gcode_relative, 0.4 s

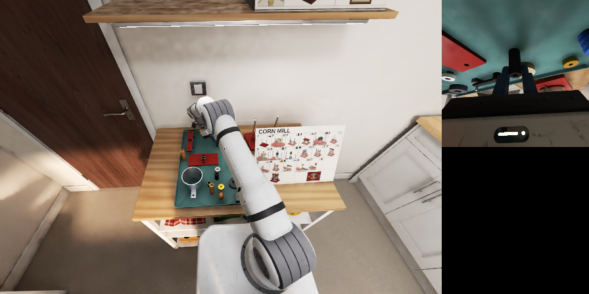R 667 139 912, -20 -52 -83, 93 -36 0, 21. Base. Head -2 50. Camera 1 147 1638, 65 -2 -76, -4 -100 0

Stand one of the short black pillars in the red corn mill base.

G91 G1 X0.8 Y-8.9 Z25.6 A0.0 B0.0 C1.5 S0.0
